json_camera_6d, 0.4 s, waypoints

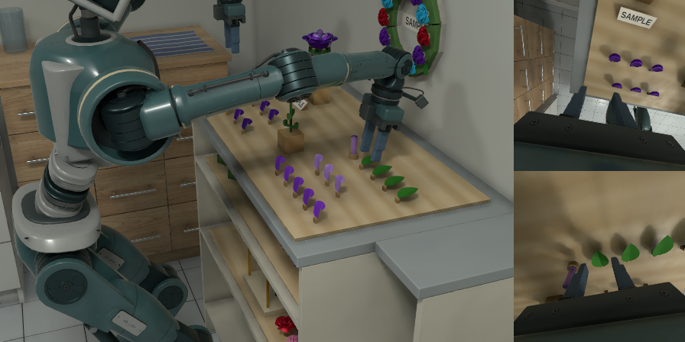R 258 -45 1552, -18 90 39, 32 43 -85, 43. L -67 -340 1861, 2 89 45, 32 42 -85, 46. Base. Camera 713, -2 -89 -45
{"right": {"position": [0.258, -0.045, 1.552], "rotation": [0.930, 0.028, 0.366, 0.319, 0.429, -0.845], "gripper": 0.043}, "left": {"position": [-0.067, -0.340, 1.861], "rotation": [0.947, -0.162, 0.279, 0.322, 0.421, -0.848], "gripper": 0.046}, "base": [0.000, 0.000, 0.000]}

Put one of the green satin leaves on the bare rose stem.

{"right": {"position": [0.258, -0.033, 1.555], "rotation": [0.928, 0.026, 0.373, 0.328, 0.420, -0.846], "gripper": 0.043}, "left": {"position": [-0.067, -0.340, 1.861], "rotation": [0.947, -0.162, 0.279, 0.322, 0.421, -0.848], "gripper": 0.046}, "base": [0.000, 0.000, 0.000]}
